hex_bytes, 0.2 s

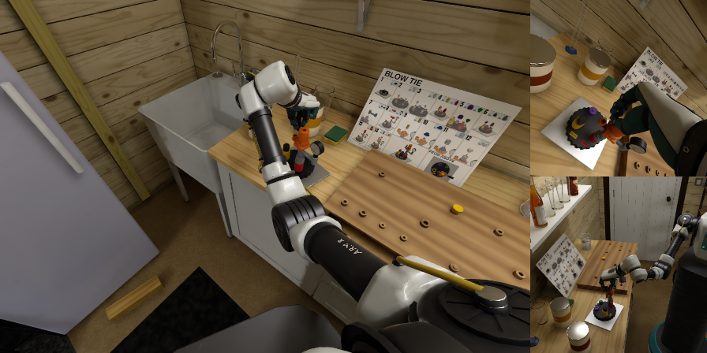R 102 428 599, 9 99 9, 69 -12 72, 3, tips 15 36 124, 24 53 125, 6 57 125, -10 43 56, -22 42 51. Base. Head -21 48. Camera 1548, 0 75 67, 100 0 0

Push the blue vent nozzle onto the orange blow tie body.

82E7D28488037EB7FDFFF800800800800800800800800800800800800800800800800800800800800
